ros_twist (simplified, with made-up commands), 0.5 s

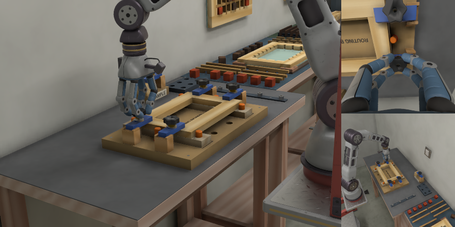R 762 207 77, 0 0 -100, 2 100 0, 14, tips 19 -15 146, 18 15 146, -18 16 146, -18 -15 146. Base. Camera -60 1215 531, 55 -77 -34, -82 -57 -5

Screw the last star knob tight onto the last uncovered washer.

twist: {linear: {x: 0.000, y: 0.000, z: 0.001}, angular: {x: 0.00, y: 0.02, z: -2.19}}
gripper: {position: 0.000}
thumb: {thumb_x: 0.000, thumb_y: 0.000, thumb_z: 0.000}
index: {index_x: 0.000, index_y: 0.000, index_z: 0.000}
middle: {middle_x: 0.000, middle_y: 0.000, middle_z: 0.000}
ring: {ring_x: 0.000, ring_y: 0.000, ring_z: 0.000}
cmd_vel: {linear: {x: 0.000, y: 0.000}, angular: {z: 0.000}}
